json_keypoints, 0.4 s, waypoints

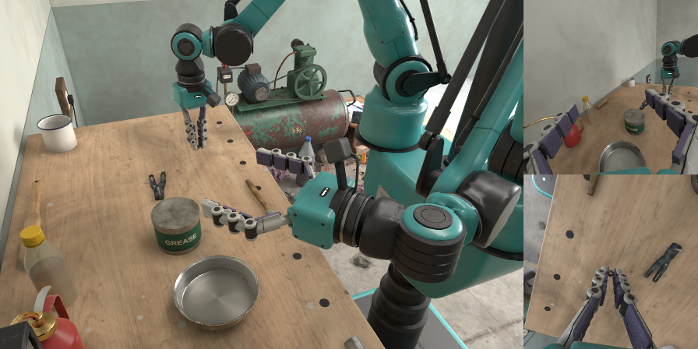R 495 -342 79, 0 0 -100, 98 22 0, 10. L 532 119 291, 61 -79 -7, -79 -62 5, 116. Camera 649 543 619, -28 -76 -59, -94 35 1
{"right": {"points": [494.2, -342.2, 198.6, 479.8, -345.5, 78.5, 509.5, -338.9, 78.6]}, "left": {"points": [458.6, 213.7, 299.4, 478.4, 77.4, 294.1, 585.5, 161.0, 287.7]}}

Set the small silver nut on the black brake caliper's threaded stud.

{"right": {"points": [546.6, -302.0, 215.0, 536.0, -311.2, 95.0, 557.3, -293.2, 95.0]}, "left": {"points": [458.6, 213.9, 299.3, 478.5, 77.5, 294.0, 585.6, 161.2, 287.7]}}
